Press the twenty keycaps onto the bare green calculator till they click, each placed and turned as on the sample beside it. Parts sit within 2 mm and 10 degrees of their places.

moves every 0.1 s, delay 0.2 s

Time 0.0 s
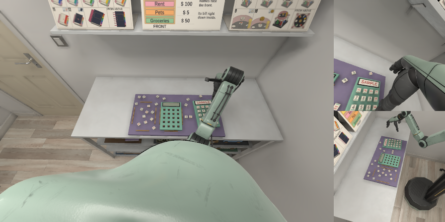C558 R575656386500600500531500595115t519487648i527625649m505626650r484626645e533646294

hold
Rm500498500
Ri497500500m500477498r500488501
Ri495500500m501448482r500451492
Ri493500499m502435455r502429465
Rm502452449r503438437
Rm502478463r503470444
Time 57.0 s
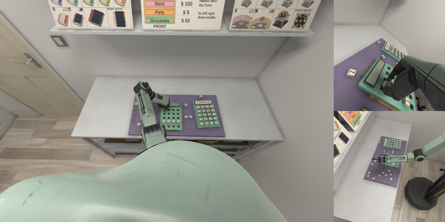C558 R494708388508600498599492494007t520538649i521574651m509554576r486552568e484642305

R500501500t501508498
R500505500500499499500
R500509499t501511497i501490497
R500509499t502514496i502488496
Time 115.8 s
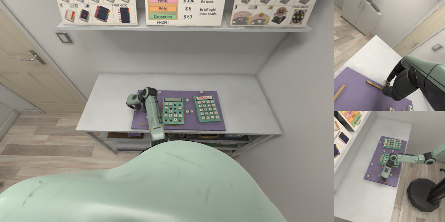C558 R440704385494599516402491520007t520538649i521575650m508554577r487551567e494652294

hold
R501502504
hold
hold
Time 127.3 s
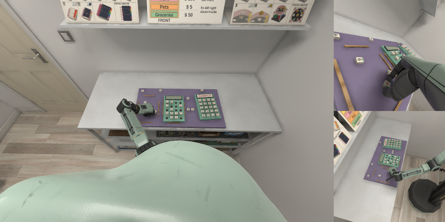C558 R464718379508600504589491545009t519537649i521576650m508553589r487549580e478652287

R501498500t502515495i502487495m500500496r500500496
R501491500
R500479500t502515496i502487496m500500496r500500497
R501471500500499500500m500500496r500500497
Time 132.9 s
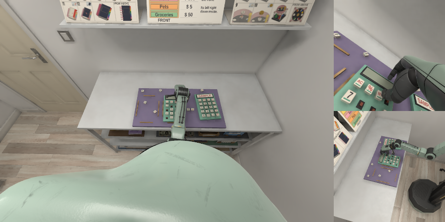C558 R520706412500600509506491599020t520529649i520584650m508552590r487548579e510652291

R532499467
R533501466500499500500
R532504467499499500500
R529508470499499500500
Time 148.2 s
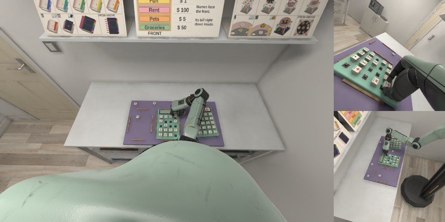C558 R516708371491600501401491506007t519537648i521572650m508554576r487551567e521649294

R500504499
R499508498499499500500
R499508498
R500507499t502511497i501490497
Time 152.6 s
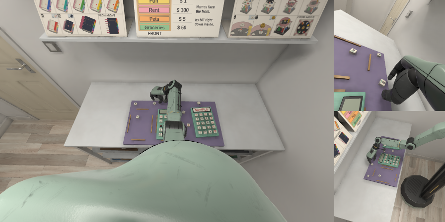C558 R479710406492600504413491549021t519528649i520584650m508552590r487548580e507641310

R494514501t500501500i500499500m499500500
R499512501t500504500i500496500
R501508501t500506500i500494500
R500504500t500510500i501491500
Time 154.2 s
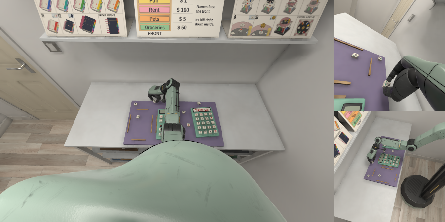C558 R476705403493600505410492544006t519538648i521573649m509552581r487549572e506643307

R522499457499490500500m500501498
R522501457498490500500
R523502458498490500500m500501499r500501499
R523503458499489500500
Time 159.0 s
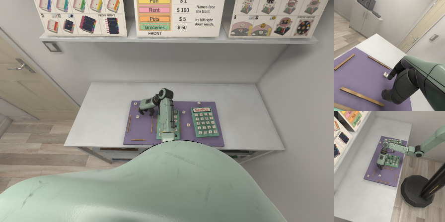C558 R460704372492600500402492517021t520529649i520584651m508553589r487548580e500655286

R488515503
R498505501501501501500
R501500500
hold
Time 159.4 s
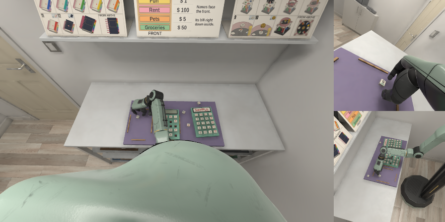C558 R448710375492600501403492522021t520529649i520584651m508553589r487548580e497654288

hold
hold
hold
R499500500
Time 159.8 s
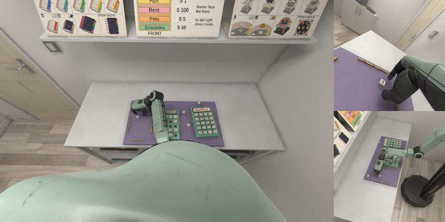C558 R448710375491600501403491522021t520529649i520584651m508553589r487548580e496654288

hold
hold
hold
R493506498500500499500
R486512496t500501500i500498499
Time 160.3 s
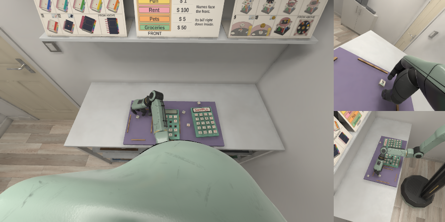C558 R447710375491600501403491522021t520529649i520584651m508553589r487548580e496654288

R488514497
R494514499501500500500t500502500i500497500
R498512500t500505500i500494500
R500508500t500508500i501491500
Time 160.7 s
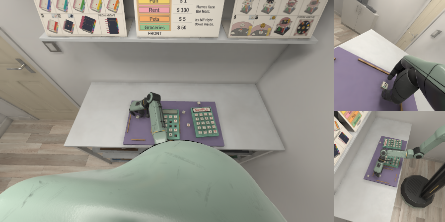C558 R443714374492600501403492522020t520529649i520583650m508553589r487548580e495654288

R501504500t500510500i501494500
Rt499505500i500495500
Rt499505499i500497500
R499502501
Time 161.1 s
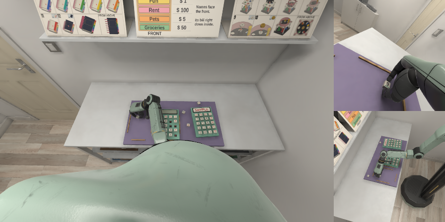C558 R443718375492600502403492522011t520534649i521575650m508553589r487548580e494654288

R499498501t500511497i501492497m500500498r500501498
R499491500t501516496i502487496m500500496r500500496
R500479500t502516495i503486495
R501471499500501500500i502486496m500500496r500500496
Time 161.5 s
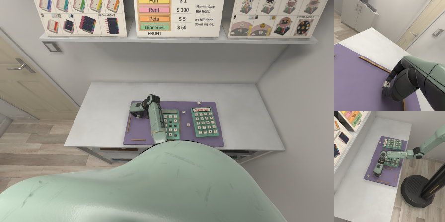C558 R443718374492600502403492522008t519536649i521574650m508553589r487548579e495654288

R503474499500508500500t502515496m500500496r500500497
R506482498500515500500m500500496r500500497
R512490497500518500500m500500496r500501497
R518495496500518500500
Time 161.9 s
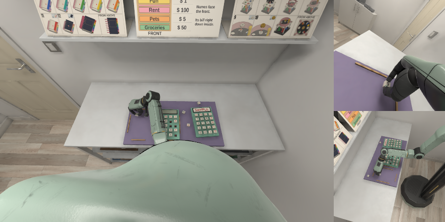C558 R443707374492600503404492527006t519538648i521573650m508553584r487549574e495655285

R525497495499518500500m500500496r500501497
R530498494500518500500
R536499493500518500500m500500497r500501497
R541499492500518500500m500501497
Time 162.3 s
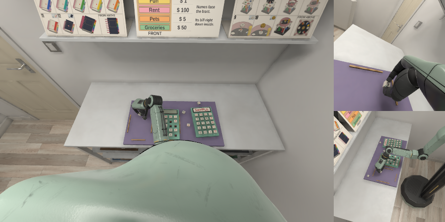C558 R451704373493600504415492553007t519537648i521573650m508553580r487549571e498659274

R543499491500518500500
R543500491500518499500r500502499
R542501492500518499500
R542501492500518499500
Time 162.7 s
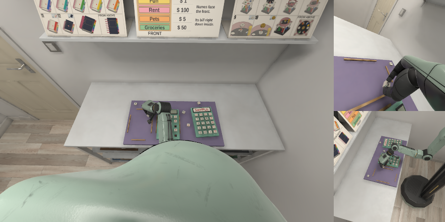C558 R469703369493600506433491574007t519538648i521573650m508554576r487550568e502662262

R543501491500518499500
R542502491500518499500
R538503492499518499500
R533503494499518499500
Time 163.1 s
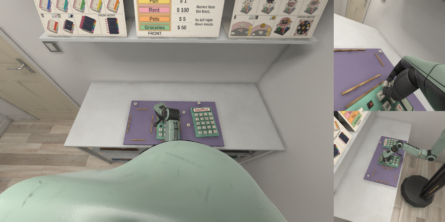C558 R488703365496600508456491590007t519538648i521573650m508554575r487552568e503664251

R526504496500518499500
R520505497500518499500
R513508497500518499500
R507509498500517499500
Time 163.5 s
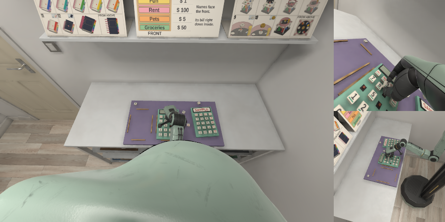C558 R502704363498600508483491598007t519538648i521573650m508554575r487552568e503664245

R503506500500511499500
R501503500
hold
hold
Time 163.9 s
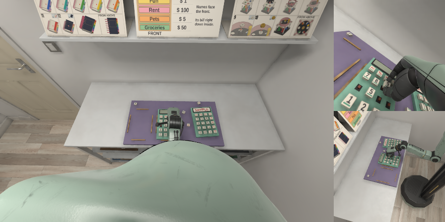C558 R507707362500600509506491599007t519538648i521573650m508554575r487552568e503664242

R499504500500499499500
R499509500
R499510500
R500508500t503511497i502489496
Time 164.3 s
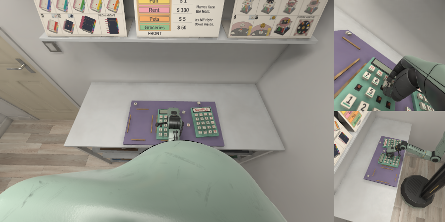C558 R507708362501600509506491599007t519538648i521573650m508554575r487552568e503664241

Rt501504499i501496499
Rt499500500i500501500
R500501500t499500500
R500500500t499500499i499502500
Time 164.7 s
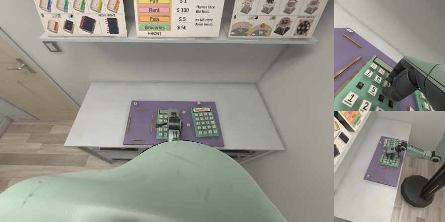C558 R507711362501600509506491599008t520537649i521572650m508554575r487552568e503664241

R500499499t500500499i499503500
R500497499t500498499i499505500
R500491501t500494500i499509500m500498503r500498503
R500487505i499508500m500499505r500497507
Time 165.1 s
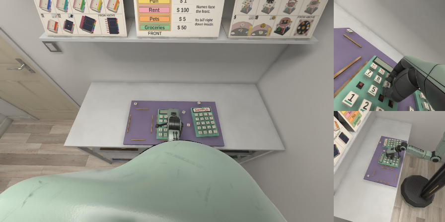C558 R507711361501600509506491599010t519535648i521574650m508554575r487552568e503664241

R502491514i499505500m500499510r500497508
R504499521t500499500m500500510r500498508
R503506515m500500506r500499505
R501509505i500499500m500499504r500500504
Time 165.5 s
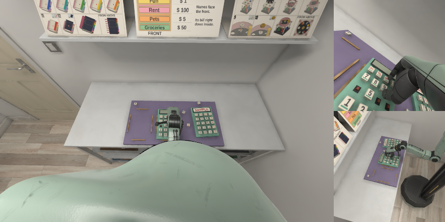C558 R507707363501600509506491599019t519530648i520583650m508553579r487550572e503664244

R501502501m500500503
R501499502
R500503503
R500507502
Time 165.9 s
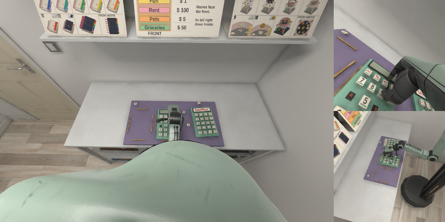C558 R508709368501600508506492600019t519529648i520583650m508552588r487549579e503664249

R500508500
Rt501501501
Rt501501501
hold
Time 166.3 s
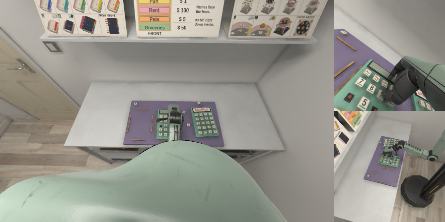C558 R508709370501600508506492599019t519529648i520583650m508552589r487549580e503664250

R500507500
R500500500
R501493500501501500500t502500500i500501500
R506489503501507500500t501499500
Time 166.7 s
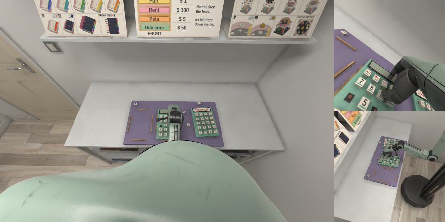C558 R508709370501600508506492600019t519529649i520583650m508552589r487549580e503664250

R514490506501514500500t500499500
R525494511500517500500
R535498515500517500500
R539501518500517499500
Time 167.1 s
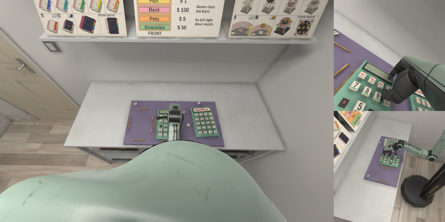C558 R511705370502600508516492598020t520529649i520584650m508552589r487549580e503664250

R538503517500517499500
R529510513500517499500
R518517508500516499500
R508513503500510499500
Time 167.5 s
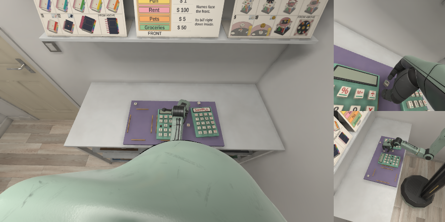C558 R527705377503600507541492591020t520529649i520584650m508552589r487549580e505663259

R502505501
hold
hold
R500505508501500500500
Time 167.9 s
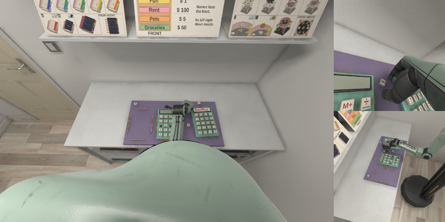C558 R532710379505600506555492583020t520529649i520584650m508552589r487549580e505662263

R501510515i500499500
R501514512501501500500t500504500i500498500r500500499
R501515506t500508499i501494499m500500497r500500497
R501512501t500503500i500498500m499500500r500499500
